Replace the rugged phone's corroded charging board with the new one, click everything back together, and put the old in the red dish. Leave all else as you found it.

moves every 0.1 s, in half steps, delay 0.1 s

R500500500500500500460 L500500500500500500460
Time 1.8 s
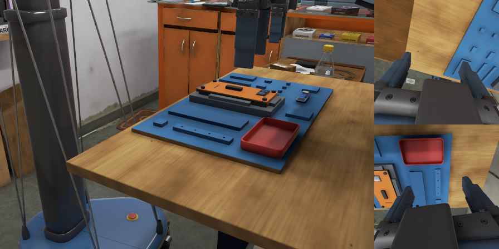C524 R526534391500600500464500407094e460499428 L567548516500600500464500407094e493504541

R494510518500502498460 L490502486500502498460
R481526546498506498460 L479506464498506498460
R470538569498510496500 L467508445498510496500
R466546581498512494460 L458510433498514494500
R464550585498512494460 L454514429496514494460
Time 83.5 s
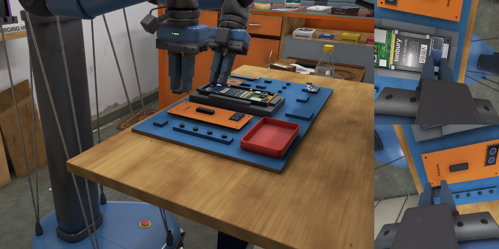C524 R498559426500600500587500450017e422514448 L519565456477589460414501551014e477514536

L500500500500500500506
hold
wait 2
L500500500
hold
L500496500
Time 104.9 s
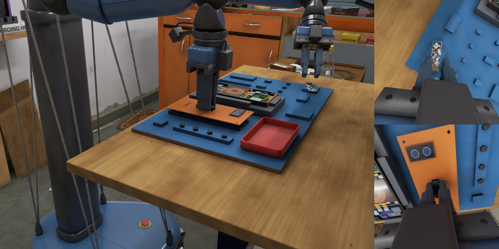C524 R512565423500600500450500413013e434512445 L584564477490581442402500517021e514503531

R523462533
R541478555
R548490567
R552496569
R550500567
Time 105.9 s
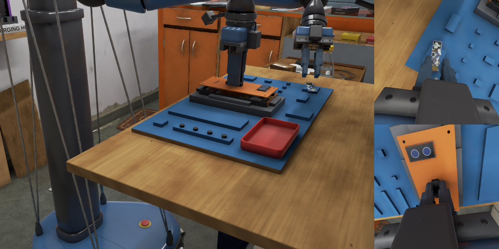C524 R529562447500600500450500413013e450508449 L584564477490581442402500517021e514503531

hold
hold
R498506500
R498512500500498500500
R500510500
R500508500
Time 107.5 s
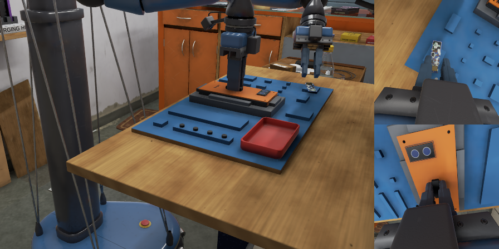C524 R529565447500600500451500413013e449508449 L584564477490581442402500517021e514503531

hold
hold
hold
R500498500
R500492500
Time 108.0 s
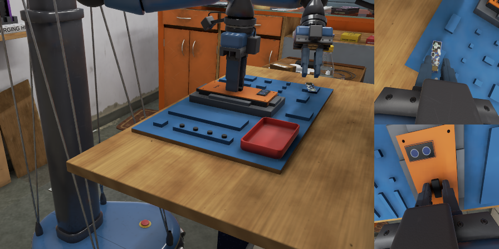C524 R529565447500600500451500413024e449508449 L584564477490581442402500517021e514503531

R498482498
R488476484
R477476463500500500494
R461484443
R450494427
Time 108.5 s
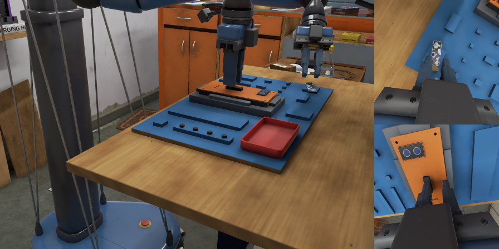C524 R524559440500600500451500413024e445509447 L584564477490581442402500517021e514503531

R446500421
R446500419500502500500
R448500419
R448502421
R450502425
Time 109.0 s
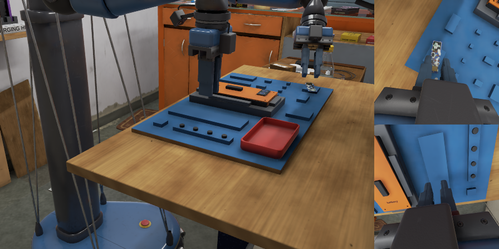C524 R509559417500600501450501413018e434512443 L584564477490581442402500517021e514503531

R454502431
R463512447
R475524463
R488530480
R496530492
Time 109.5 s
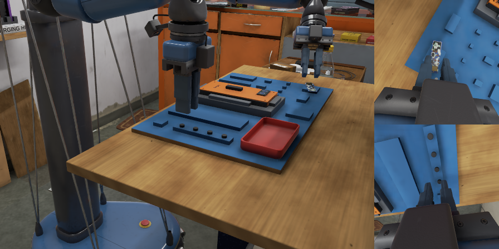C524 R501564405500600501450501413018e430513442 L584564477490581442402500517021e514503531

R500520500
R500506500
hold
hold
R500510500
R500520500
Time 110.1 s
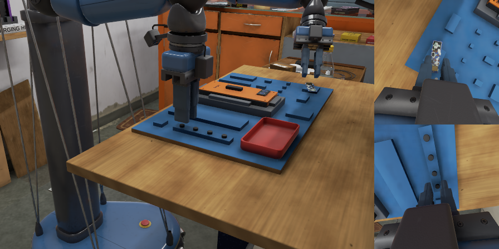C524 R501567404500600500450500413018e430513442 L584564477490581442402500517021e514503531

R500518500
R500514500
hold
hold
R500500500500500500482
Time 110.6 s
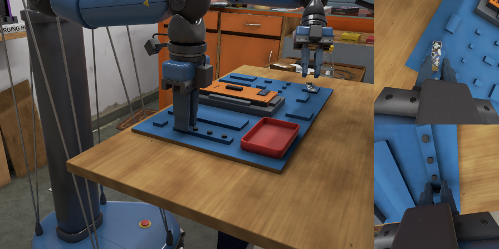C524 R501571404500600500450500413018e430513442 L584564477490581442402500517021e514503531

hold
hold
hold
hold
hold
R500488500
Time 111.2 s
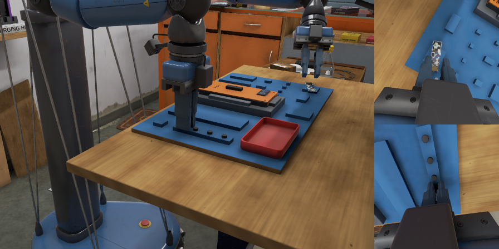C524 R501571404500600500450500413008e430513442 L584564477490581442402500517021e514503531

R500474502
R500458504
R502446512
R509454540
R518472570
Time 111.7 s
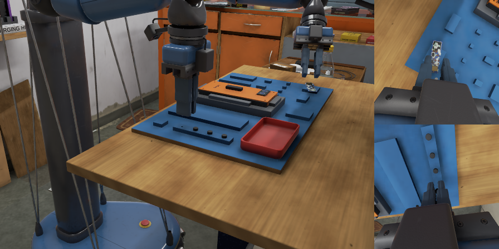C524 R501561407500600500450500413008e430513443 L584564477490581442402500517021e514503531

R522488589
R524496595
R526500597
R526500595
R524500593
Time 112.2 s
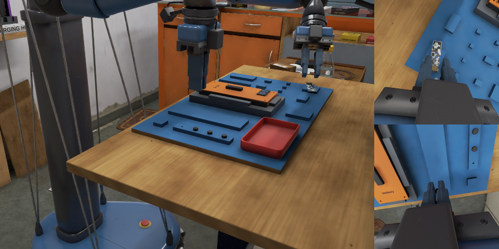C524 R508558431500600500450499413008e431513447 L584564477490581442402500517021e514503531

R520502584
R515510558
R509516532
R504512512
hold
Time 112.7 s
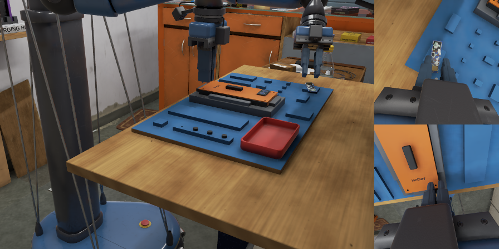C524 R512561448500600500450500413008e433513449 L584564477490581442402500517021e514503531

R500500500
hold
R500500500
R500506500500498500500
R500512500
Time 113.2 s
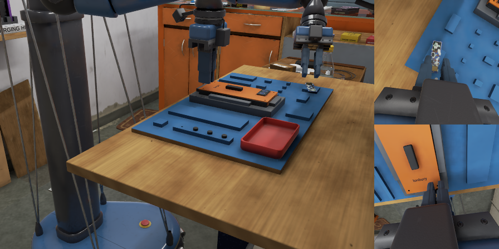C524 R512561448500600500450500413008e433513449 L584564477490581442402500517021e514503531

R500512500
R500510500
R498512500
R500514500
R500516500
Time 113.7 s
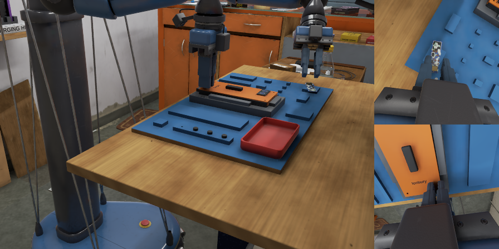C524 R512564448500600500451500413008e433513449 L584564477490581442402500517021e514502531

R500518500
hold
hold
R500506500
R500502500500500500511
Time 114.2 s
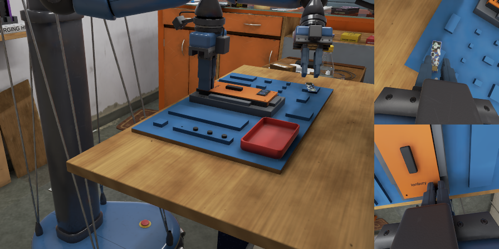C524 R512565448500600500451500413008e433513449 L584564477490581442402500517021e514503531

R500500500
hold
hold
hold
R498490500
R498482496
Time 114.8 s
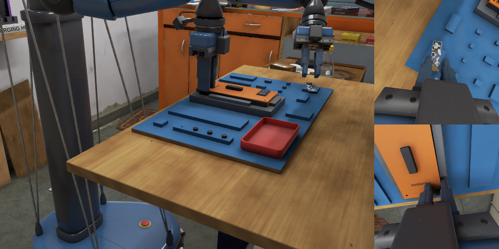C524 R512565448500600500451500413019e433513449 L584564477490581442402500517021e514503531

R499474476
R495472452
R492482424
R490494404
R488498396
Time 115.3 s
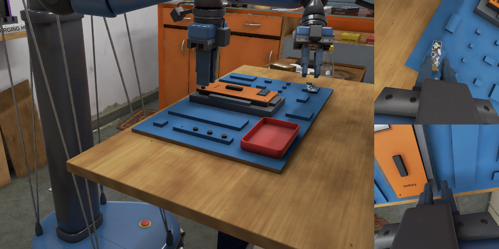C524 R511559435500600501451501413019e433513446 L584564477490581442402500517021e514503531

R488500394498502500500
R488502396
R490502402
R492510422
R493520444
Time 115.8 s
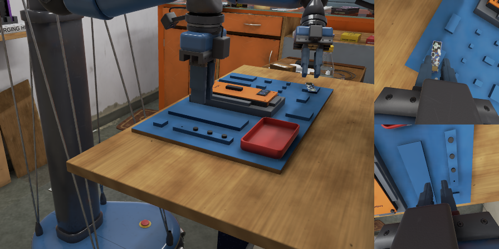C524 R508560407500600501450501413019e436511440 L584564477490581442402500517021e514503531

R497530468
R498532488
R498522498
hold
hold
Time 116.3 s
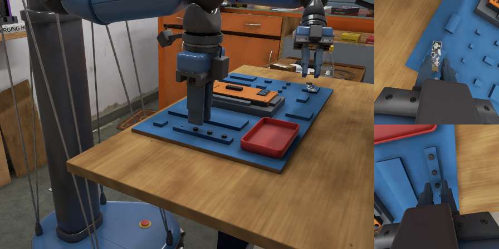C524 R507566401500600500450500413019e437511439 L584564477490581442402500517021e514503531

hold
R500510500
R502520500
R500520500
R500514500
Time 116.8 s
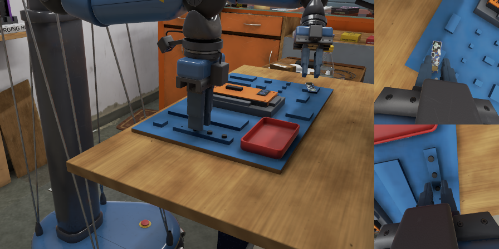C524 R507570401500600500450500413019e437511439 L584564477490581442402500517021e514503531

hold
hold
R500500500500500500482
hold
hold
hold
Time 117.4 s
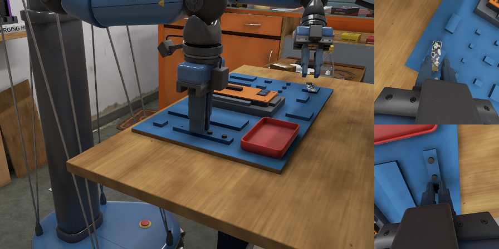C524 R507570401500600500450500413008e437511439 L584564477490581442402500517021e514503531

hold
hold
R498490500
R498476502
R500454506
R504442516
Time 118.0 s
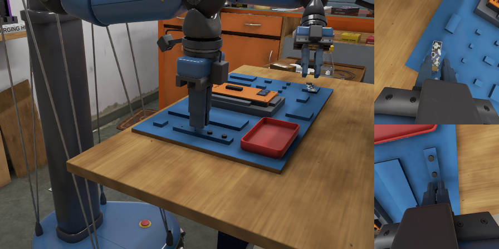C524 R507565401500600500450500413008e436511439 L584564477490581442402500517021e514503531

R511454546
R516474580
R520490598
R522496605
R522500607
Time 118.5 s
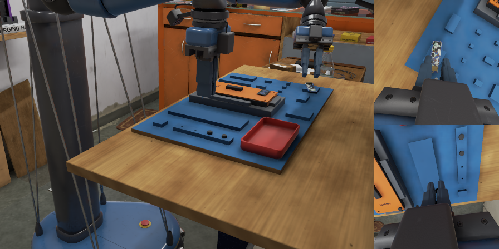C524 R512558422500600499450499413008e436512444 L584564477490581442402500517021e514503531

R522502605
R522500605502498498500
R522500605
R520500602
R520502594
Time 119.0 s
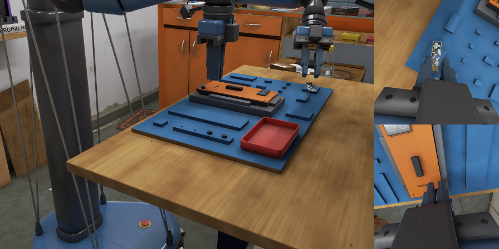C524 R518558451500600499451500413008e438511450 L584564477490581442402500517021e514503531

R516508568
R509516540
R504512516
hold
hold
